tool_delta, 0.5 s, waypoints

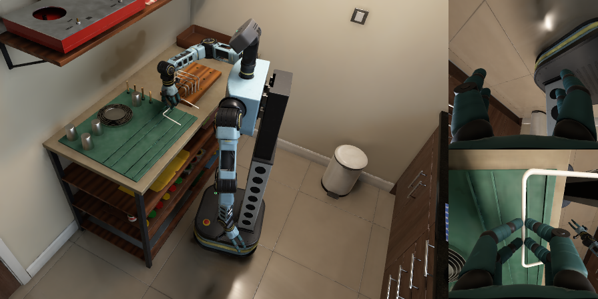R -173 1166 1438, 13 99 -7, 86 -14 -49, 0, tips 19 -7 131, 19 10 131, -19 9 131, -19 -8 130. L 215 1647 914, 32 95 -2, -53 19 82, 112, tips 19 66 131, 19 -66 131, -19 -66 131, -19 66 131. Base. Camera 2128, 7 72 69, 100 -10 0

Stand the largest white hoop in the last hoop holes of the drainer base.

R498500500500500500499t500511495i500482491m500483491r500516492 L502499501500500500500 B491463500
